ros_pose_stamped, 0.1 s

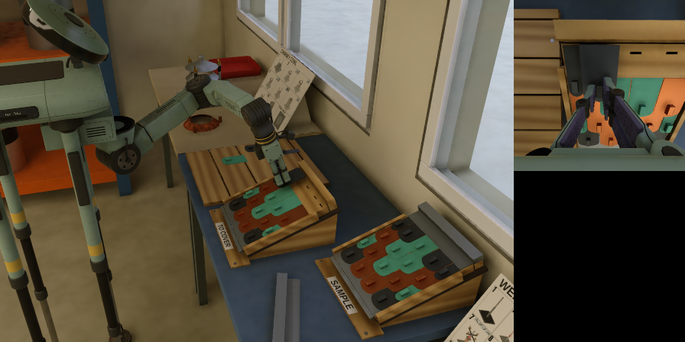R 697 -247 133, 33 -2 -94, -6 -100 0, 11. Base. Camera 169 -1491 942, 29 81 -50, 94 -34 0
pose: {position: {x: 0.6972, y: -0.2468, z: 0.1334}, orientation: {x: 0.985, y: -0.028, z: 0.170, w: 0.005}}
gripper: {position: 0.0113}
base: {forward: 0.0000, left: 0.0000, turn_left: 0.000}

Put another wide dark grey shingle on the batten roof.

pose: {position: {x: 0.6977, y: -0.2467, z: 0.1327}, orientation: {x: 0.985, y: -0.029, z: 0.172, w: 0.006}}
gripper: {position: 0.0005}
